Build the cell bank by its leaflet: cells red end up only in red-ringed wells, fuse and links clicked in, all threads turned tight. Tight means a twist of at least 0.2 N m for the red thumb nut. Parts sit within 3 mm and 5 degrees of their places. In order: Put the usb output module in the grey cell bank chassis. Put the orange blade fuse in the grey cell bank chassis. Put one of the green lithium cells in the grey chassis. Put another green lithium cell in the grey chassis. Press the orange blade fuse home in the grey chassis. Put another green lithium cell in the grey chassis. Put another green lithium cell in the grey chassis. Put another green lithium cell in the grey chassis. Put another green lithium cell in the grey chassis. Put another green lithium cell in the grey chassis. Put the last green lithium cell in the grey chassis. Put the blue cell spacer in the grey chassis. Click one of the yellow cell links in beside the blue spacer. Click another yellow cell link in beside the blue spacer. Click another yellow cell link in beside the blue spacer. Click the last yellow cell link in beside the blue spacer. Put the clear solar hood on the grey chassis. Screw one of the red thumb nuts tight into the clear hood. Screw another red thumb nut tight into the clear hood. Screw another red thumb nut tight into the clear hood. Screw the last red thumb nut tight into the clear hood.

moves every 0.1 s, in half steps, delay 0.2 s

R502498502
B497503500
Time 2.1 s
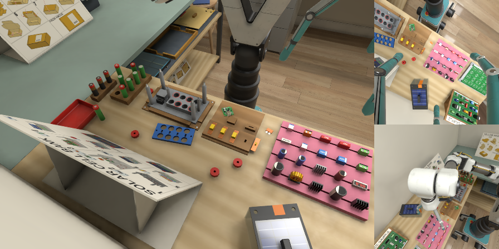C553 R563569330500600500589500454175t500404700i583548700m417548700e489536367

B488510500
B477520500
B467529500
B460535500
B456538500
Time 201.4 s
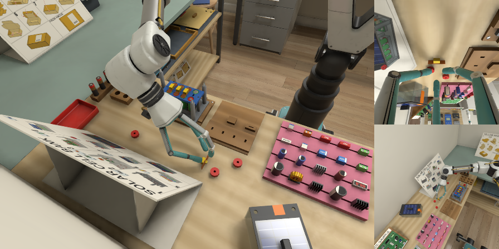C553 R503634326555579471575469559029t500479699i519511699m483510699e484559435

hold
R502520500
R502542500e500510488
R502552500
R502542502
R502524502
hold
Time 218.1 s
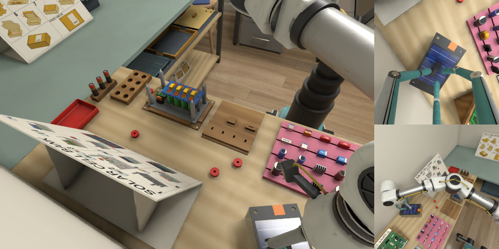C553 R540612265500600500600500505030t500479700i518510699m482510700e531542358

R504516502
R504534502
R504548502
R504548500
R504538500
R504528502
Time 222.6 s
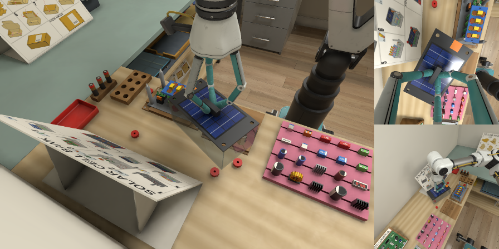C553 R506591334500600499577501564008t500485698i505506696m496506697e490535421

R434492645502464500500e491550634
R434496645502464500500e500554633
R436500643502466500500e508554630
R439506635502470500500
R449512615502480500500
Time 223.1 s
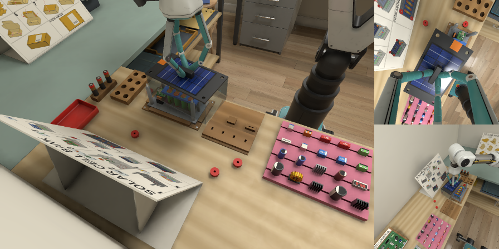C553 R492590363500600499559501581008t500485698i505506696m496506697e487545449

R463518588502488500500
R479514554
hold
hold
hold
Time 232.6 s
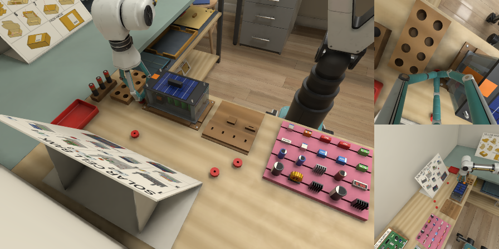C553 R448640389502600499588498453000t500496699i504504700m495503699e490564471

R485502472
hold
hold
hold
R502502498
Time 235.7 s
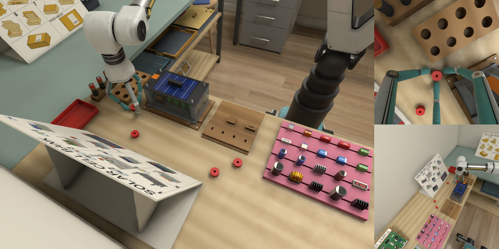C553 R444644380500600500600500505036t500476699i521512699m479512699e487563462

hold
Rt500504500i496498500
Rt500504500i496498500m504498500
Rt500504500i496498500
Rt500501500i499499500m501500500
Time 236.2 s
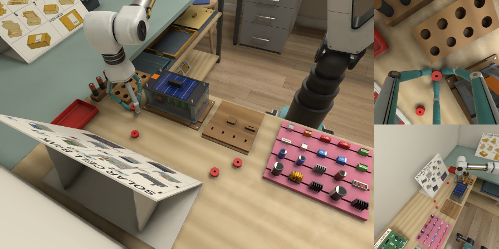C553 R444644380500600500600500505027t500480699i517510699m482510699e487563462

Rt500504499i494496498m506497498
Rt500508497i490494496m510494496
R502492500t500505498i494496498m506496498
R502482500
R504462500500490500500
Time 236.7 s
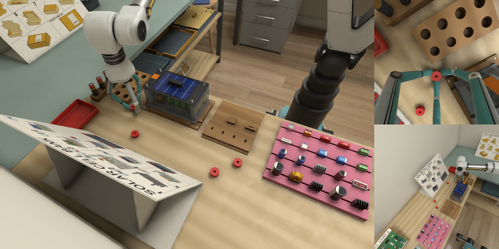C553 R444644380500600500600500505021t500483699i514509699m486508699e487563462

R506436501500476500500i494496498
R514408502498452500500t500505499
R526380503500426500500
R547366508500404500500m506496498
R573368511500392500500i494495498
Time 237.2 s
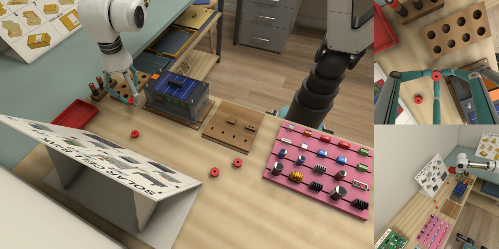C553 R445633381500600500598500520021t500483699i514509699m486508699e487562463

R587396515500402500500t500506499i493495498m507496498
R587434517502424500500t500507498i492494497m508495497
R567468512502450498500
R541488507
hold
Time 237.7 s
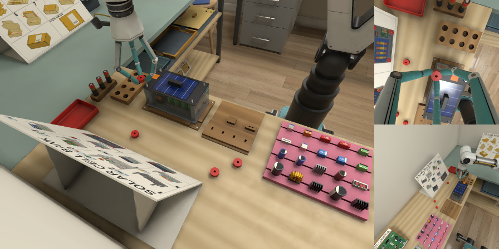C553 R459613383499600500566501575020t500483699i514508699m486508698e489561467

hold
hold
hold
R498508502
R492518503
R489528505
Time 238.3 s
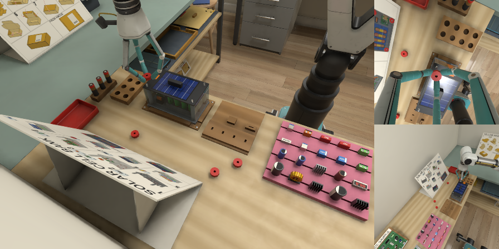C553 R462612383500600500560499580020t500483699i514508699m486508698e489561469

R489528505
R494522501
R498512500498500502500
hold
R504500500
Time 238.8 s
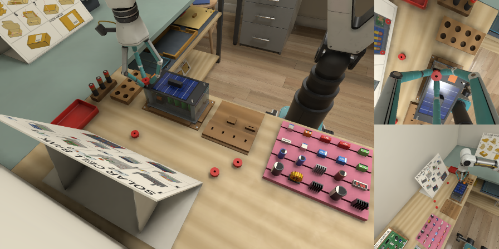C553 R460617384501600500561499580020t500483699i514508699m486508698e489561469

hold
R504500502
hold
R501500504m506494498
R500498502
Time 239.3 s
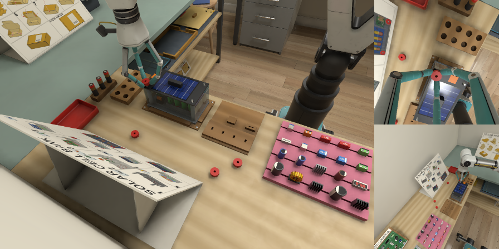C553 R460618384500600500560500580020t500483699i514508699m486508698e489562470

R500498500
R500500500
R502502500
hold
R502502500
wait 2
R502502500500546500500t500510497i488491495m513491495
R502502500500592500500t500511496i486490494m515490494
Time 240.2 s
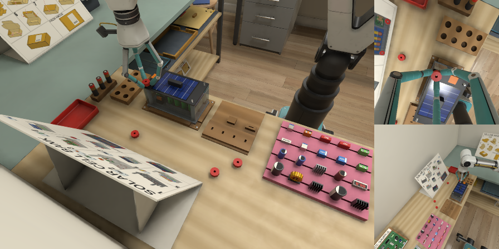C553 R460618384500600500560500580020t500483699i514509699m485508699e490562470

R502502498500630500500
R502500498500644500500
R502500498500648500500t500511497
R502500500500650500500i485490494m513489495
R502500500500652500500
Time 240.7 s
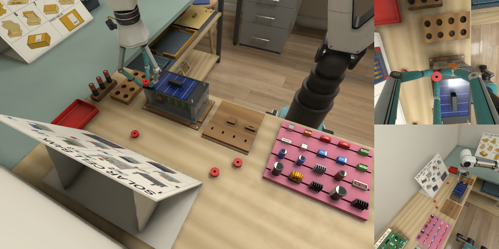C553 R460619384500600499594500534019t500484698i514509698m487509698e490562470

R502500500500652500500
R502500500500652500500e498496498
R502500500500652500500
R502500500500652500500
R502502500500650500500i484491494m512488495
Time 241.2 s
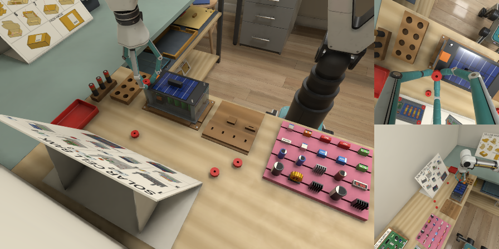C553 R460619383500600500577500436019t500484698i514508699m487509698e489562470

R500502500500650500500
R500500500500650500500
R500500500500650500500
R502500500500650500500
R502500502498650500500
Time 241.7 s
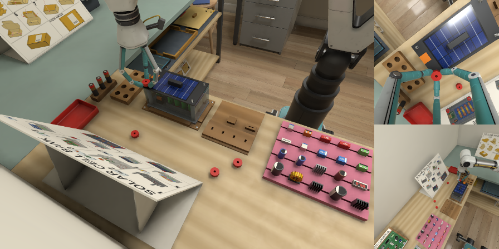C553 R459619383500600500483500401019t500483699i514508698m487508698e489562469

R502500502498650500500
R502500502500652500500
R502500502500652500500
R502502500500652500500
R504500502500650500500i485493495m512490495
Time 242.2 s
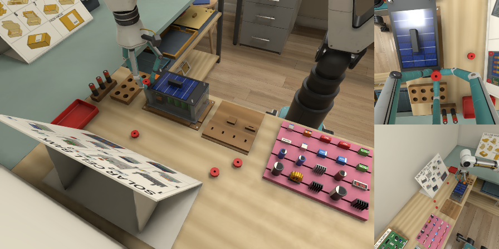C553 R459619384500600500407500465019t500483699i514507698m487507698e489562469

R504500500500650500500
R504502500500650500500
R504500500500650500500i487491495
R504500500500642500500
R504500500500604500500
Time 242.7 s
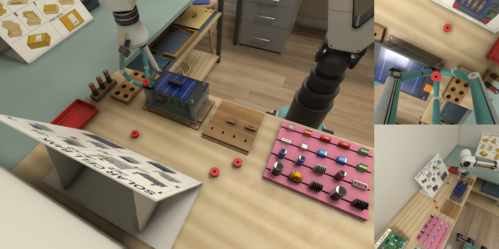C553 R459619384500600500422500563019t500483699i513508698m486507698e489562469

R504500500500560500500e500500502
hold
hold
hold
hold
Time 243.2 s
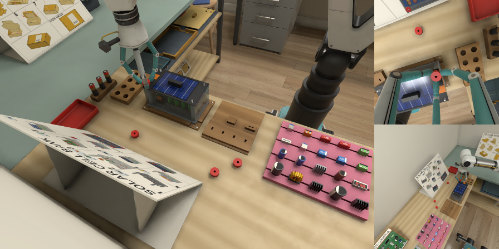C553 R459619384500600500477500597019t500483699i513508698m486507698e489562470

hold
R502500498500490500500t500506498i494495498m507495498
R504498499500474500500t500501500i500500501m500500501
R504496499500434500500t500499500i501500500m499500500
R504496499500394500500t500498500i501500500m499501500
R504496499500362500500t500498500i502500499m499501499
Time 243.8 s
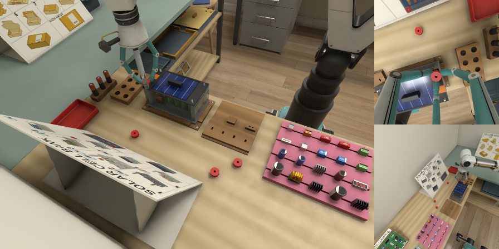C553 R459619384500600500474500597021t500483699i513509699m485508699e489562470

R504496500500350500500t500497500i502500500m498502500
R504496500500346500500t500495500i506502500m496503500
R504496500500344500500m496503500
R504496500500342500500i504502500
R504498500500342500500t500499501i502501501
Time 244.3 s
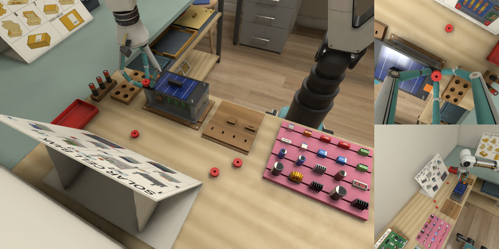C553 R460619384500600500409500542029t500478699i517510699m482510699e489563469

R502498500500342500500m499501501
R502496500500344500500
R502496500500344500500
R504496500500344500500
R504496500500342500500
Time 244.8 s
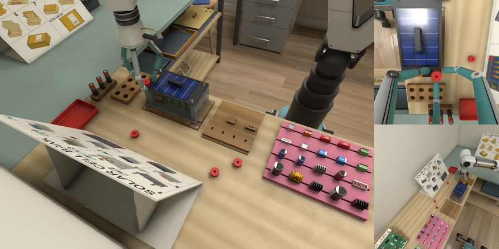C553 R459619384500600500421500439037t500475700i521512700m478512700e489563469

R504498502500342500500
R502498502500344500500
R502498500500344500500
R504498500500344500500
R504496500500342500500e498496500
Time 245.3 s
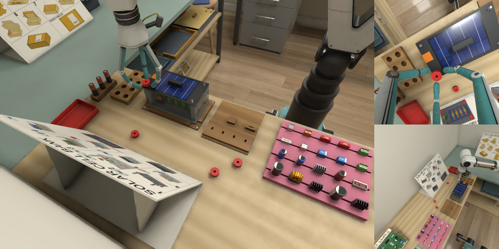C553 R459619384500600500517500402037t500475700i521512700m478512700e489563470

R504496500500342500500
R502496500500342500500
R502498500500344500500
R502498500500344500500
R504496500500344500500
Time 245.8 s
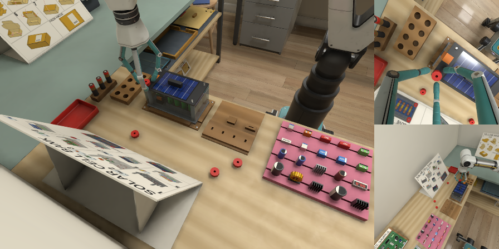C553 R460618384500600500595500470037t500475700i521512700m478512700e489563469

R504496500500342500500
R504498500500342500500
R502498502500350500500
R502496502498392500500
hold
